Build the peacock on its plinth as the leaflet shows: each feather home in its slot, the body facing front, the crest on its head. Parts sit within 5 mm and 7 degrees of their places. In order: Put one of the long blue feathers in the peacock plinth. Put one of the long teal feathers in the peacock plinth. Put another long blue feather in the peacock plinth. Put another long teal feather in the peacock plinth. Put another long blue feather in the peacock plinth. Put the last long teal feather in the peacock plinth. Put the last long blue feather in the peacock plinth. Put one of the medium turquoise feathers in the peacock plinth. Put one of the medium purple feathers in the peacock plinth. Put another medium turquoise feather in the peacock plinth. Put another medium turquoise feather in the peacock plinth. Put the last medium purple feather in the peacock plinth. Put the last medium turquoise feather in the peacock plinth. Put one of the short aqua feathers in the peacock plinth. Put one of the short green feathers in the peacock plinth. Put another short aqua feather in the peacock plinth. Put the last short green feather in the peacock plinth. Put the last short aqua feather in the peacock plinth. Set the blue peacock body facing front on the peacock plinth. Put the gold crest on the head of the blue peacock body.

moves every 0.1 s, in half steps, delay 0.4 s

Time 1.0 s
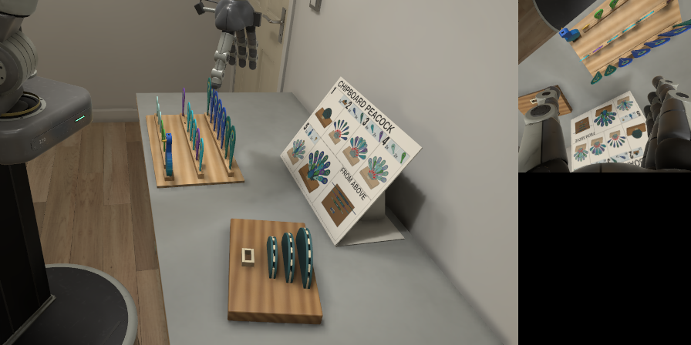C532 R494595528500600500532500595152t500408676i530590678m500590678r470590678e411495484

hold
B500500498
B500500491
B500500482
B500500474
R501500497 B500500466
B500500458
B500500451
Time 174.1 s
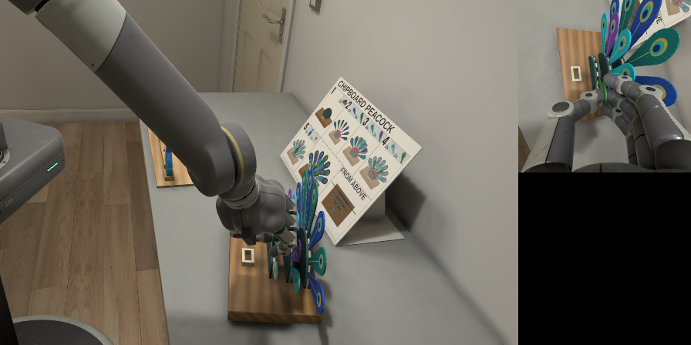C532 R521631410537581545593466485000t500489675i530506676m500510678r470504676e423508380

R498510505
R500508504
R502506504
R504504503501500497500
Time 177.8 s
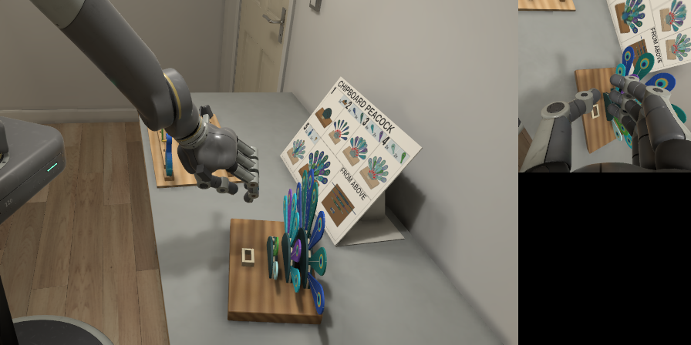C532 R502626448549580536587453486014t500481675i530517678m500518678r470518678e410497394

R484500533497498504500
R483500536497496504500
R483500536496496502500
R485500531496498502500
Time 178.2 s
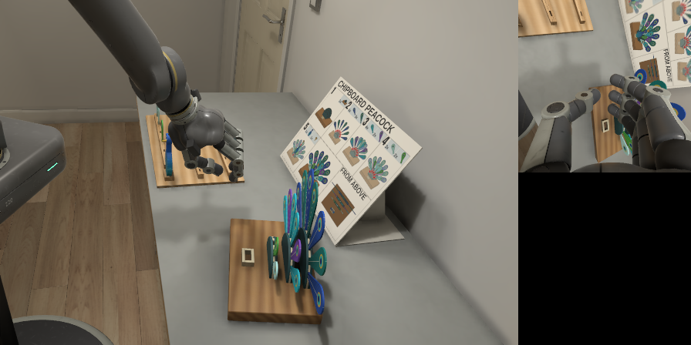C532 R495626462546583533589455491013t500481675i530517678m500517678r470518678e409493409

R485500528496498502500
R487502527496498502500
R486502525496498502500
R486500525496498502500e492498524
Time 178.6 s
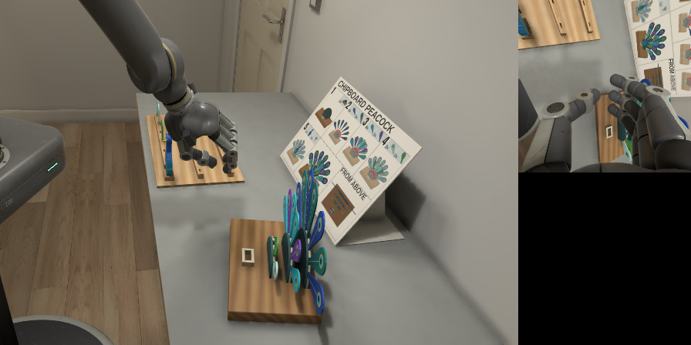C532 R491627470543584532590457494013t500481675i530517678m500517678r470518678e406492418

R485500528496498502500e493500522
R487502527496498502500e494500523
R486502530496498502500e495500525
R484502533496498502500e494500523
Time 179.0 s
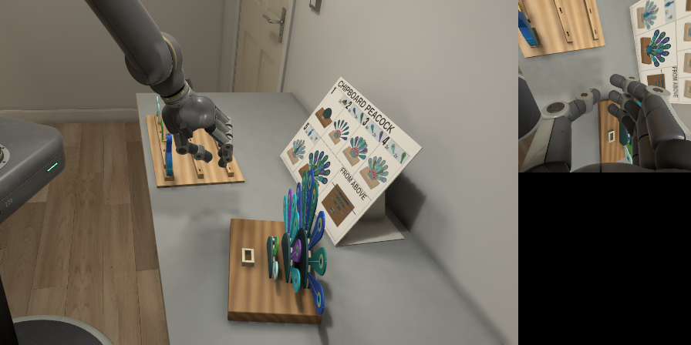C532 R488627476541586530590458496013t500481675i530517678m500517678r470518678e404491425

R483502532497498504500
R483502532496498505500
R484502533495498503500
R482502539496498502500
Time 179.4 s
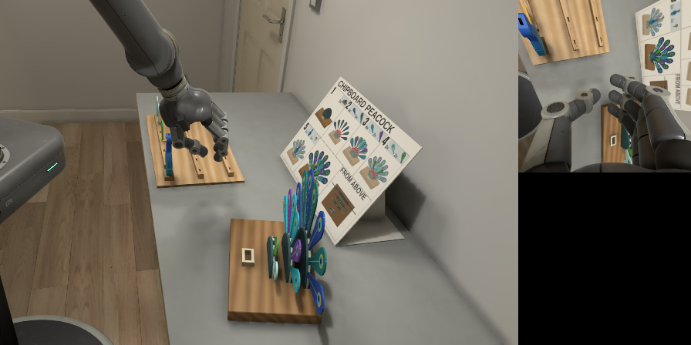C532 R485627483540587529591459499013t500481675i530517678m500517678r470518678e403491430

R474502554495496503500e501504527
R465504575491494505500e502506535
R457506590489494506500e505512547
R452508598489494508500
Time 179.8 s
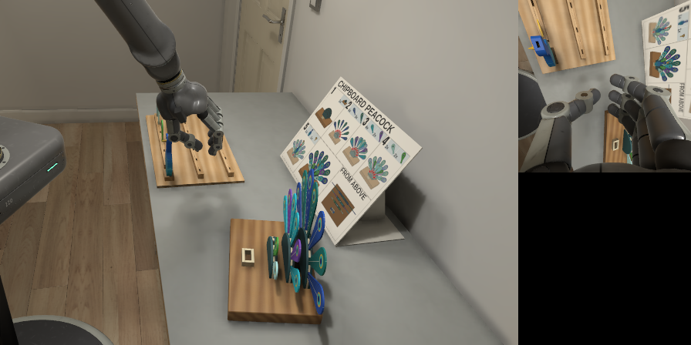C532 R481628490537589527592461502013t500481675i530517678m500517678r470518678e402492435

R452508598489494508500
R452508598489494506500
R453510599489492506500e500524565
R453510599490492507500e501528567
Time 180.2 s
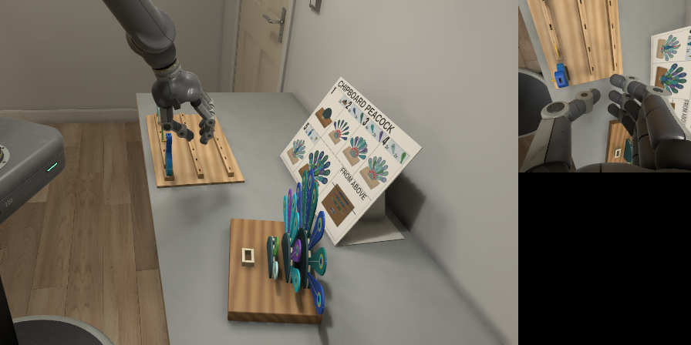C532 R473629507533592522593465508013t500481675i530517678m500517678r470518678e403494445

R453510599492494506500
R452510598492494506500
R452510598492494506500
R453512599494494505500
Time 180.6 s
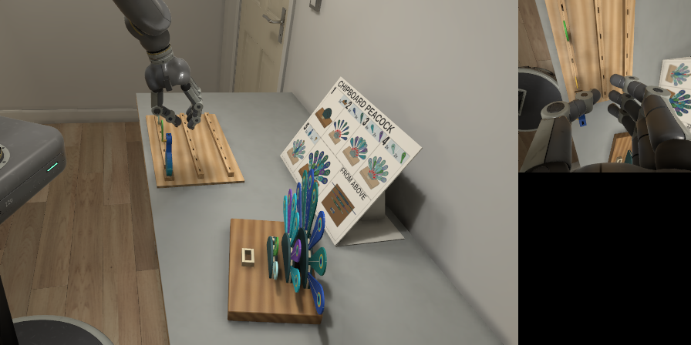C532 R462631529527595515594471516013t500481675i530517678m500517678r470518678e404500460

R454512597493494504500
R453512595493496504500
R457514586497496504500
R466516572499496503500
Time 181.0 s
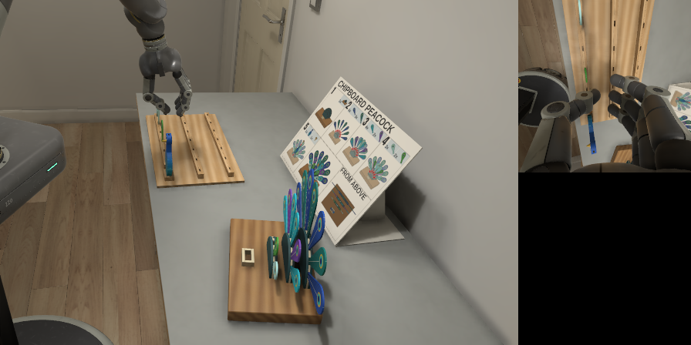C532 R452633551521597509595477521013t500481675i530517678m500517678r470518678e404508475

R477516551498498501500
R485516531
R492512515
hold
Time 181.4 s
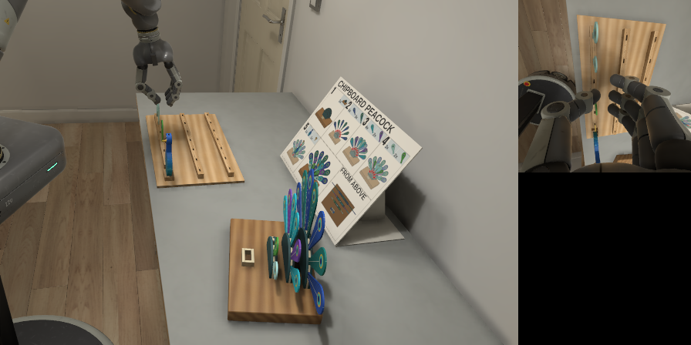C532 R442637571518598505595481526013t500481675i530517678m500517678r470518678e403519488

hold
R499512498
R499526498
R500534500
